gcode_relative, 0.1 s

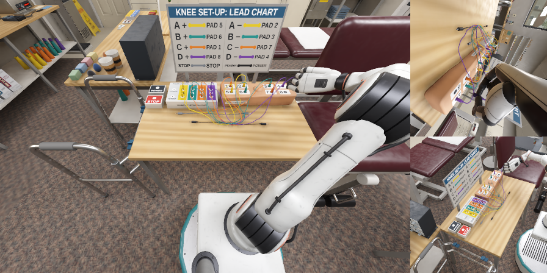R 688 -317 165, 90 -3 -44, -2 100 -10, 0, tips 24 54 154, 27 78 156, 10 64 89, -14 61 79, -31 60 72. Base. Head 0 54. Camera 14 155 625, 58 0 -81, 0 -100 0

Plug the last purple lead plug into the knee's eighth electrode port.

G91 G1 X10.0 Y0.5 Z-6.1 A1.6 B-1.5 C-1.2 S0.3
